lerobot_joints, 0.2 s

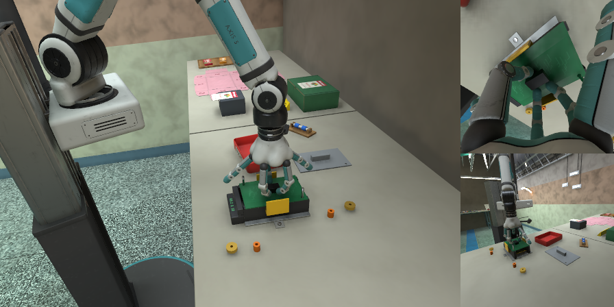R joints 42 38 115 0 27 67, 408 -317 71, 0 0 -100, -35 -94 0, 33, tips 0 -25 146, 113 -36 129, 14 20 146, -15 20 147, -113 -36 129. Torso joints 796. Base. Camera 63 -825 555, 36 77 -52, 88 -47 -9
{"j1.pos": 42.5, "j2.pos": 38.4, "j3.pos": 114.6, "j4.pos": 0.4, "j5.pos": 26.8, "j6.pos": 67.5, "grip.pos": 21, "thumb_x.pos": 0.0, "thumb_y.pos": -24.9, "thumb_z.pos": 146.2, "index_x.pos": 112.8, "index_y.pos": -36.4, "index_z.pos": 129.1, "middle_x.pos": 14.2, "middle_y.pos": 19.9, "middle_z.pos": 146.3, "ring_x.pos": -14.7, "ring_y.pos": 20.0, "ring_z.pos": 146.8, "little_x.pos": -112.6, "little_y.pos": -36.5, "little_z.pos": 129.4, "t1.pos": 796.4, "forward.pos": 0.0, "left.pos": 0.0, "turn_left.pos": 0.0}

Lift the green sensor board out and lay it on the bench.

{"j1.pos": 42.5, "j2.pos": 38.7, "j3.pos": 114.5, "j4.pos": 0.4, "j5.pos": 26.5, "j6.pos": 67.3, "grip.pos": 21, "thumb_x.pos": 0.0, "thumb_y.pos": -25.0, "thumb_z.pos": 146.2, "index_x.pos": 112.4, "index_y.pos": -36.1, "index_z.pos": 129.3, "middle_x.pos": 14.2, "middle_y.pos": 20.1, "middle_z.pos": 146.3, "ring_x.pos": -14.8, "ring_y.pos": 20.1, "ring_z.pos": 146.8, "little_x.pos": -112.7, "little_y.pos": -36.4, "little_z.pos": 129.7, "t1.pos": 796.5, "forward.pos": -0.1, "left.pos": 0.2, "turn_left.pos": 0.0}
